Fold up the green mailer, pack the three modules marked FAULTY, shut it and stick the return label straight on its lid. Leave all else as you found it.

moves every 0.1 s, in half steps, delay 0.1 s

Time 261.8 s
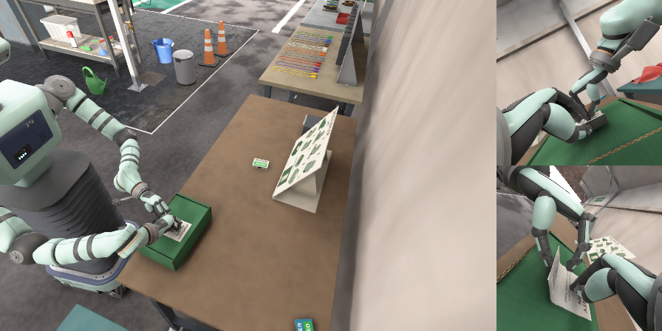C546 R448700367521595524561468572000t509539601i516537604m502541604e355676336 L437695373543572446423561520020t512478604i518446605m503445605e375688471

Rt500497501m500501502 L492492509t501510499
L485490511
Rt501509496i500495498m500498500 L481492513
Rt503521488i498486492m501494497 L479494514t501503500
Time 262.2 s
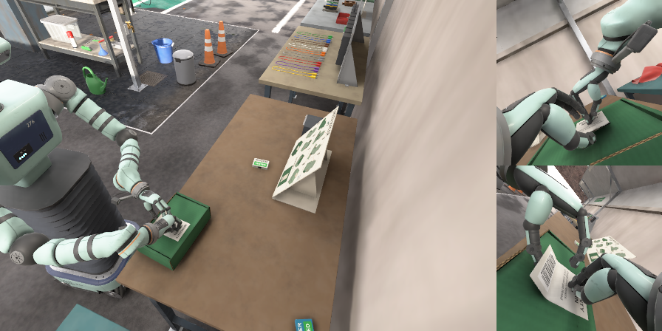C546 R448700367521595524561468572000t511538601i520539605m503540604e355676336 L436695374544572446423561520035t512487604i518440605m503440605e375688472

Rt505526484i497482489m501491495 L478494516t501500501
R500506500500500502500t505524486i498485491 L483498515t500494501
R500506500i499485491 L485500511t500492501e498504512
L491500506e501500506
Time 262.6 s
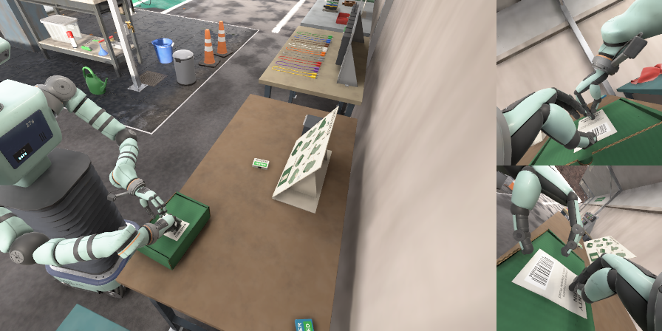C546 R448700367520595524561469572000t511541600i517535603m506542604e355676336 L432694377544572446423561520034t513487604i518440605m503440605e373691475

Rt506523485i500485491m498489495 L495498503
Rt505517489i501489494m497492497
Rt504510494i501494497m497495499
Rt503502498i503500500m498497501
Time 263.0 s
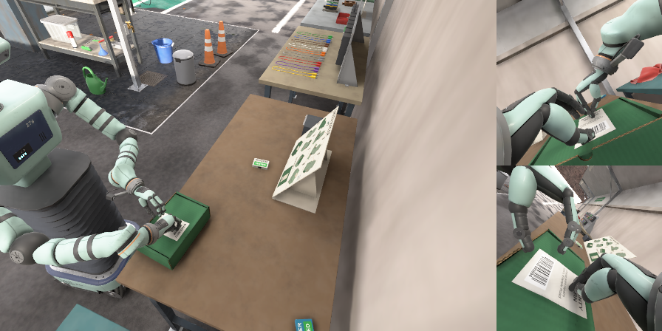C546 R448700367520595524561469573000t509542600i516535603m502542604e355676336 L431695378544572446423561520029t513482605i518440605m503440605e373691476

Rt503494501i505505502m501501502
Rt503494501i505506503m501501503 L500498498
Rt501495501i503505502 L500498498
Rt500495501 L500498498
